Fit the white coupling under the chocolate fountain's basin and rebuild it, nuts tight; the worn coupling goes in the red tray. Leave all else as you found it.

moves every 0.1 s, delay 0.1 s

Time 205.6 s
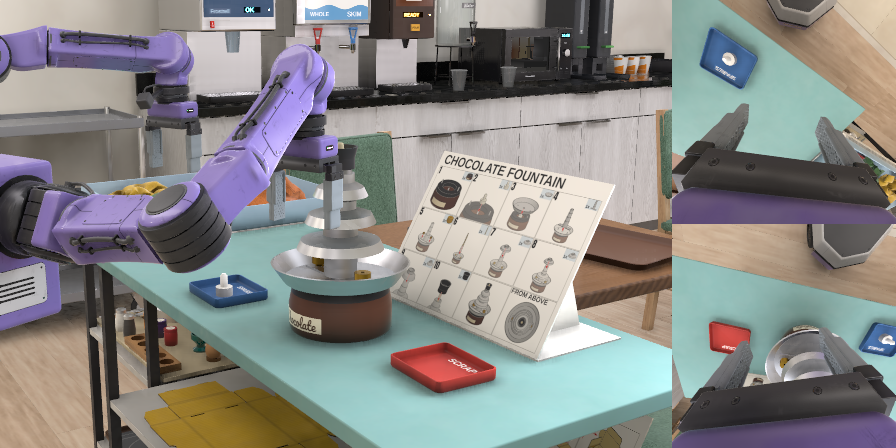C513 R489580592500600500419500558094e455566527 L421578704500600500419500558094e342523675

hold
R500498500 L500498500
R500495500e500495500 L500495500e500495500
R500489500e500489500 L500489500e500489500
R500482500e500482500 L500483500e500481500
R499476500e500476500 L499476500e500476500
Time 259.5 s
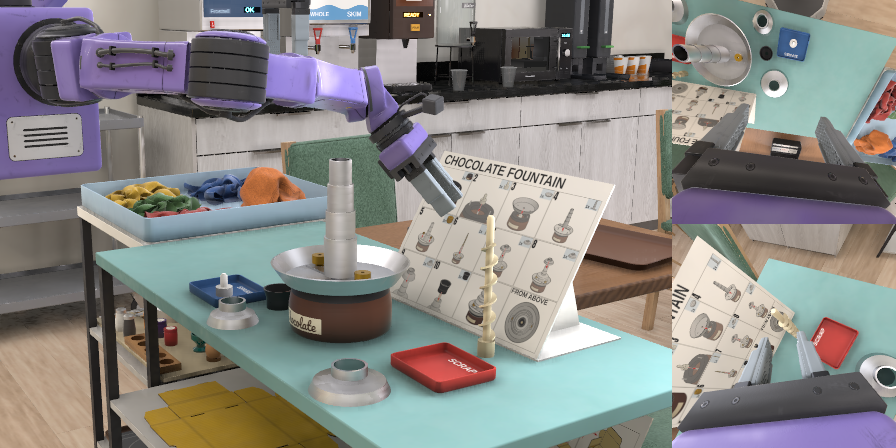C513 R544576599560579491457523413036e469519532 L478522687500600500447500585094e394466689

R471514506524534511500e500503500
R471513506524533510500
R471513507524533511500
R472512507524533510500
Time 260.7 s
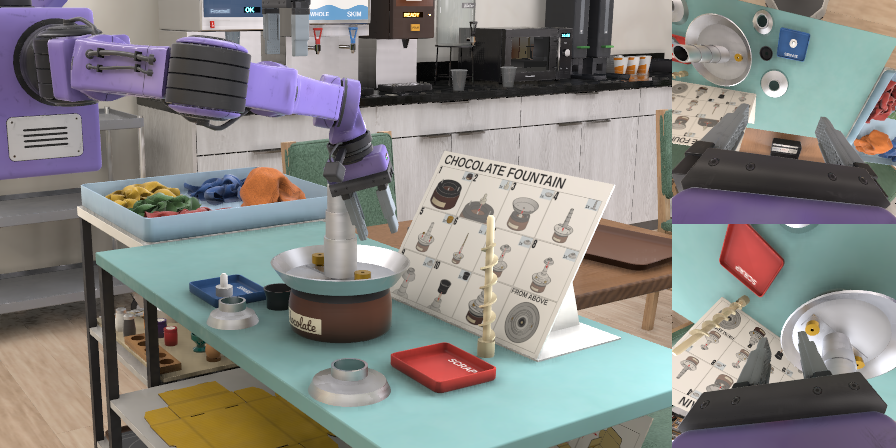C513 R516588606530594516408524529039e463521524 L478522686500600500447500585094e394466689

R475510509523531509500
R478510508520527508500
R483510507517522507500
R491511506511514504500
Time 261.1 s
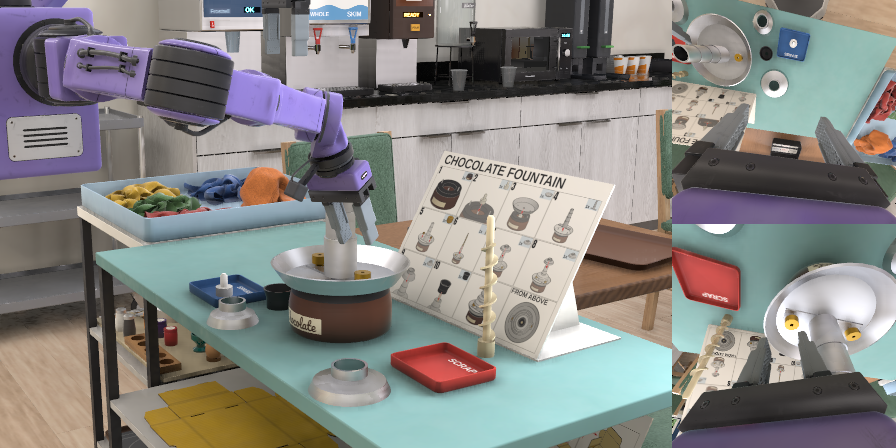C513 R509591609528592528421506561039e458521520 L478522686500600500447500585094e394466689

R497512506506508503500
R500510504
R501506503
hold
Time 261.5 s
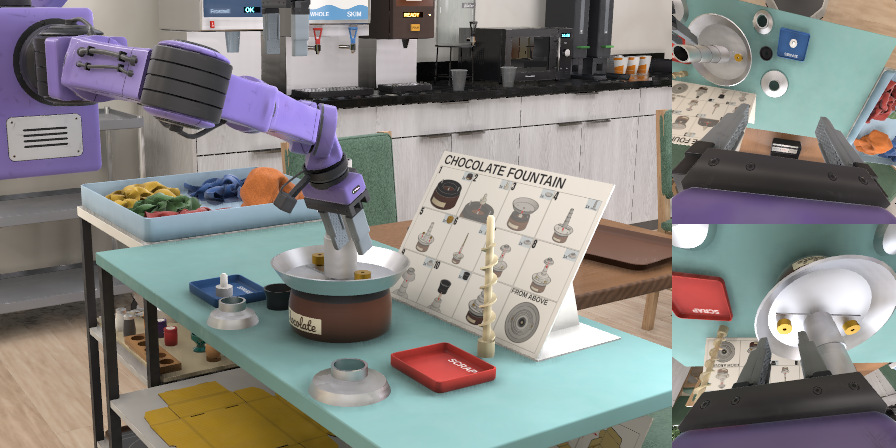C513 R508595610528591531426500567039e459522520 L478522687500600500447500585094e394466689

R500501501
hold
hold
hold
R501504501
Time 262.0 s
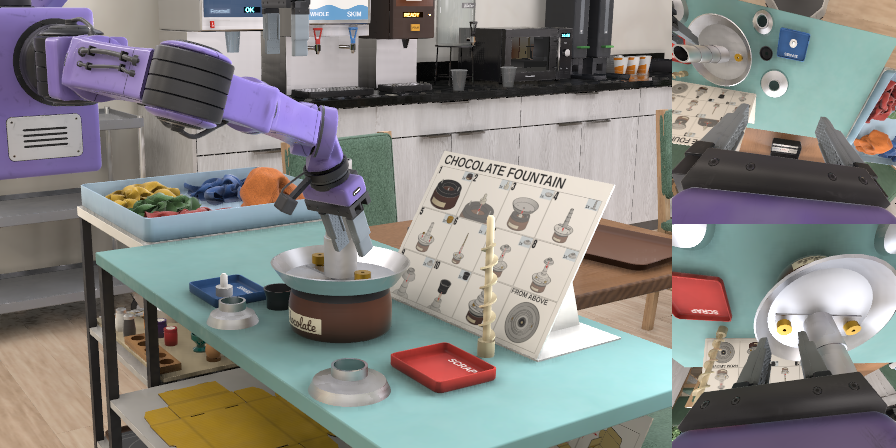C513 R508595611528591531426500567039e459522520 L478522686500600500447500585094e394466689

R502509503
R505518507
R508525509
R509529511
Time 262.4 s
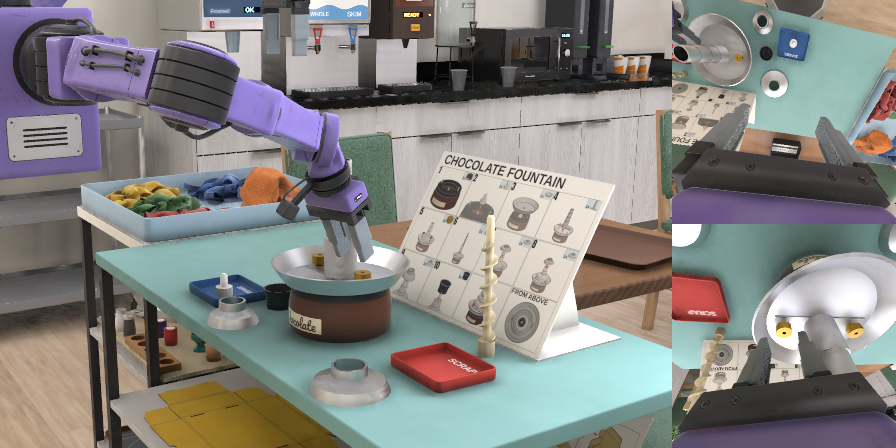C513 R510599612528591531425500567039e462522523 L478521686500600500447500585094e394466689

R509527510e513508515
R506522508
R504515505
R502508503501499499500
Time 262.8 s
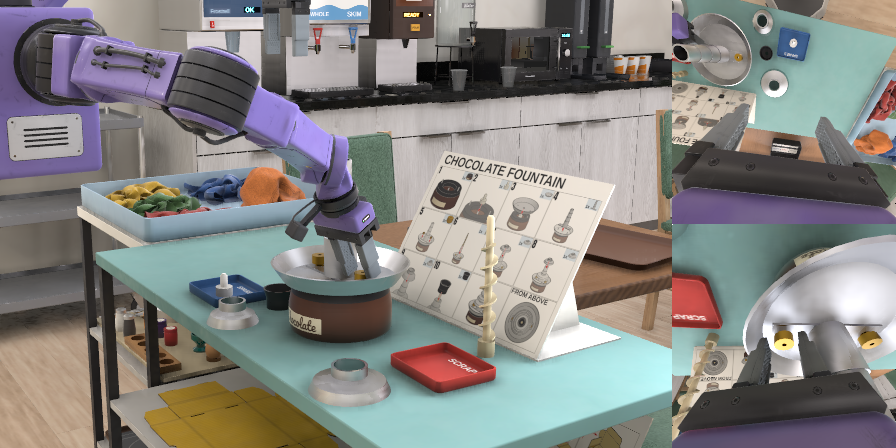C513 R512608615528591531425500567039e466525527 L478522687500600500447500585094e394466689

hold
hold
R500500500500500500479
hold
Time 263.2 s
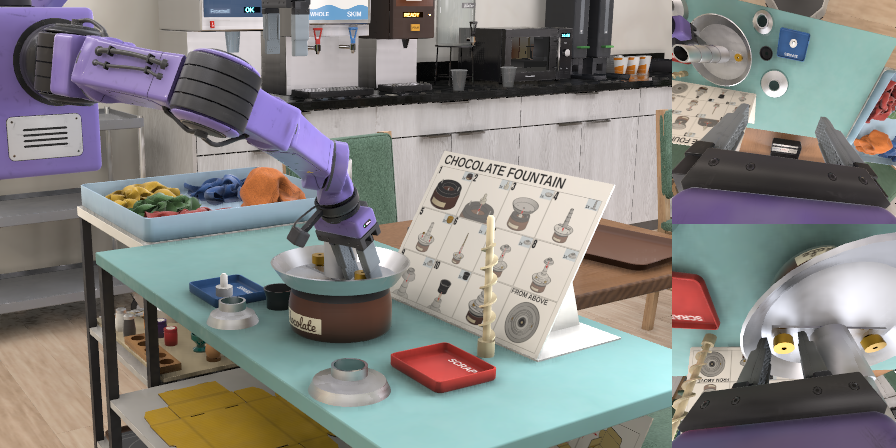C513 R513608615528590532425500566027e466525528 L478522686500600500447500585094e394466689

hold
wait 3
R500499501500489500490
R500499502500477500500
R500499502500463500500
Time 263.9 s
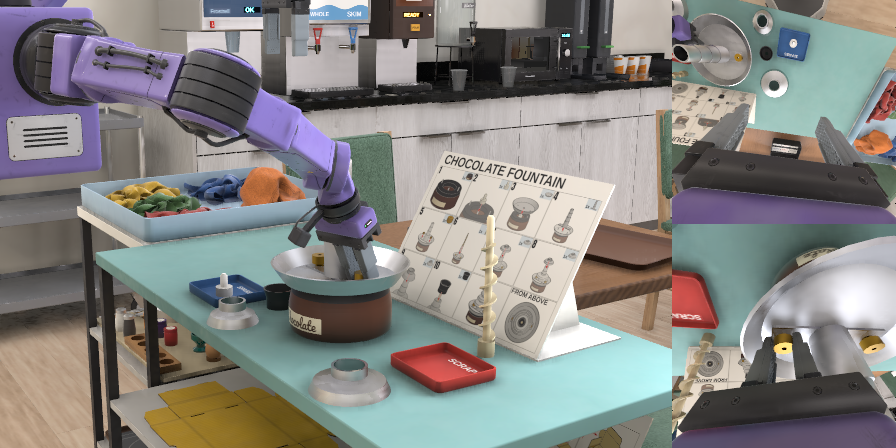C513 R513608616525591534419500558025e466525528 L478522686500600500447500585094e394466689

R499499502500456500500
R498499502500451500500
R498499501500449499500
R498499501501447499500e511506515
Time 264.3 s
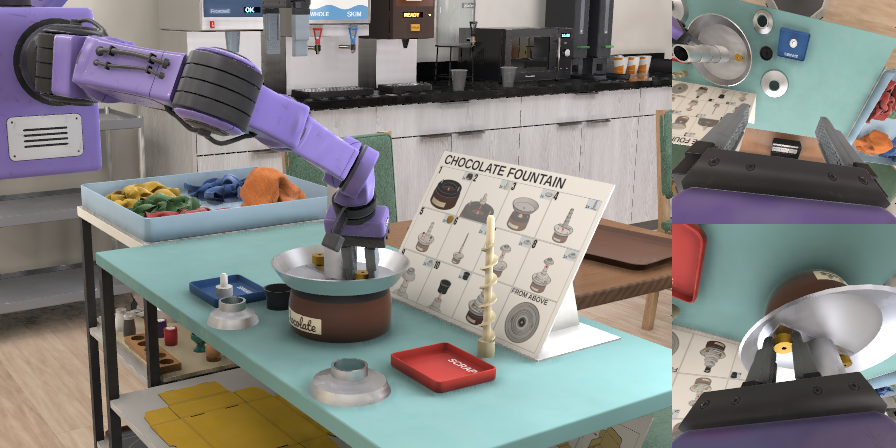C513 R512608616504591542401500510025e467524529 L478522686500600500447500585094e394466689

R498499501501445499500
R498499500501441500500
R499499500501436500500
R499499499501432500500e522510542
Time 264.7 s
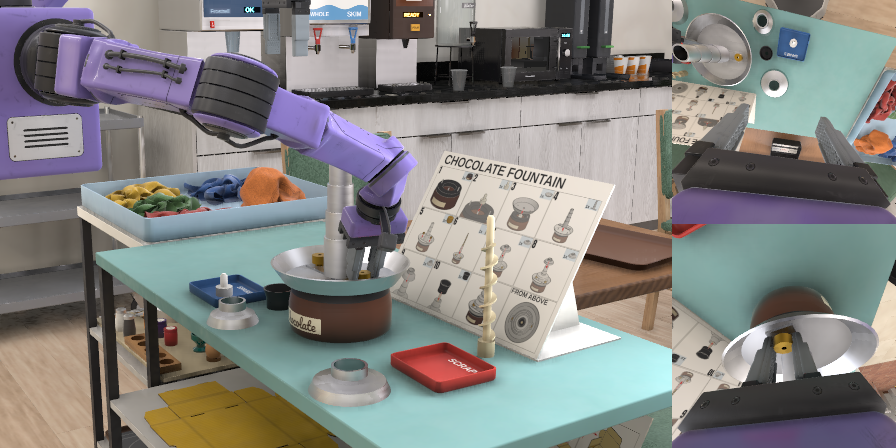C513 R511608616478591536415499448025e472527537 L478522687500600500447500585094e394466689

R500499499501430499500
R500500499501430499500
R501500499501432499500
R501500499500440499500e511506540
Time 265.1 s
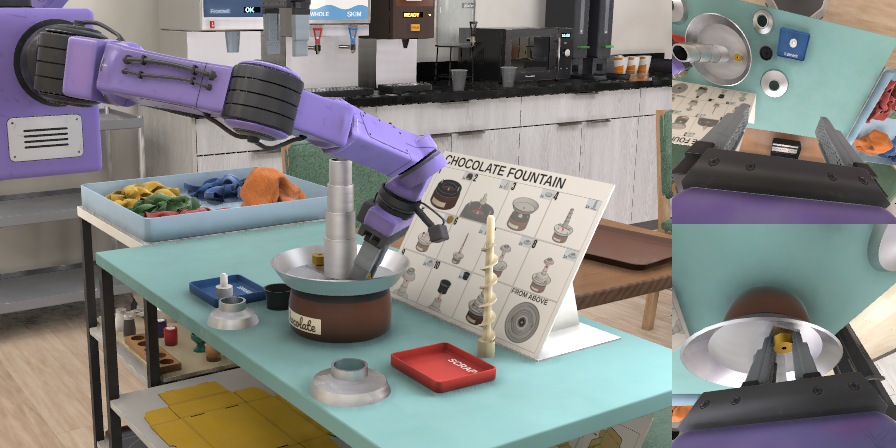C513 R511608615458590510476500403025e479529553 L478522686500600500447500585094e394466689

R502500499500453499511
R502500500500482499500
R501500501500512499500
R500500501500542499500
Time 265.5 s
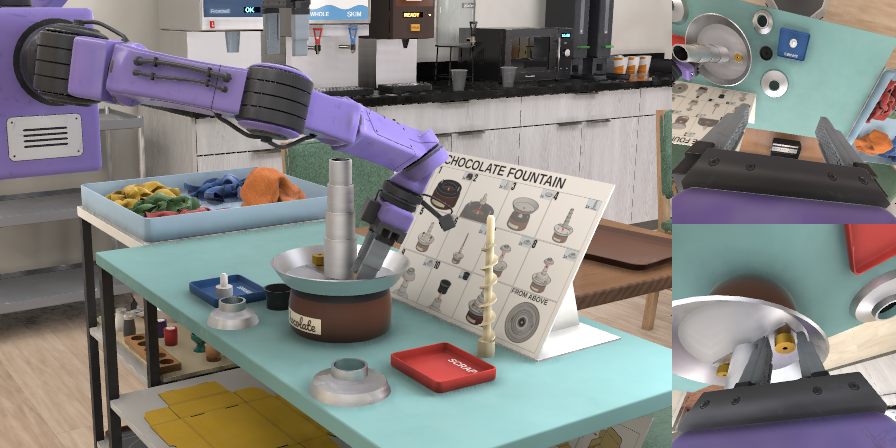C513 R511608615457590497508500400036e481530559 L478522687500600500447500585094e394466689

R500499501500561499500e488496458
R500499501501572500500
R501499502501576500500
R501498503501577500500
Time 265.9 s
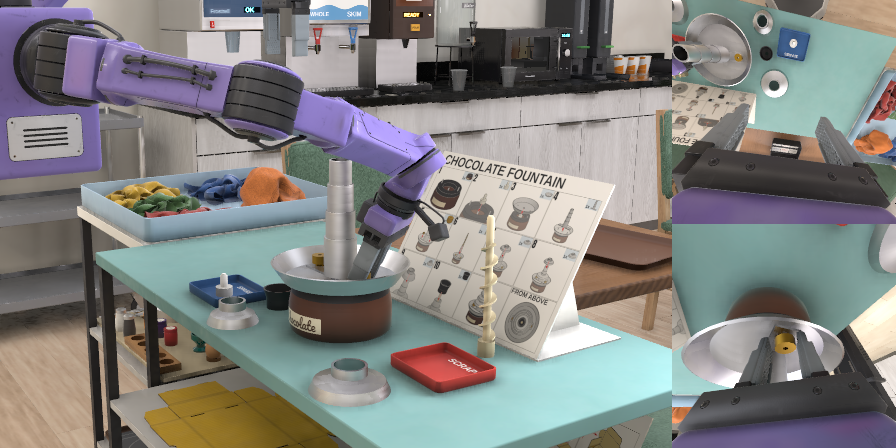C513 R511608615467591525440500420036e476528544 L478522686500600500447500585094e394466689

R501498503501577500500
R501498503501575500500e474492459
R501498502501572500500
R502498501502568500500
